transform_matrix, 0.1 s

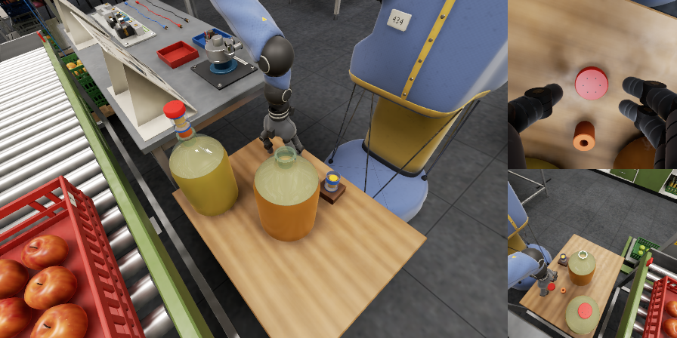R 552 -122 55, 0 0 -100, -25 97 0, 69, tips 0 -47 176, 15 45 178, -15 45 179. Camera 913 326 708, -30 -55 -78, -79 60 -12
matrix: -0.967 -0.255 0.002 0.552 -0.255 0.967 0.001 -0.122 -0.002 0.001 -1.000 0.055; gripper: 0.069; thumb: 0.000 -0.047 0.176; index: 0.015 0.045 0.178; middle: -0.015 0.045 0.179

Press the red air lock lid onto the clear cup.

matrix: -0.967 -0.253 0.003 0.553 -0.253 0.967 0.002 -0.125 -0.003 0.002 -1.000 0.036; gripper: 0.059; thumb: 0.000 -0.042 0.176; index: 0.015 0.040 0.178; middle: -0.015 0.040 0.178
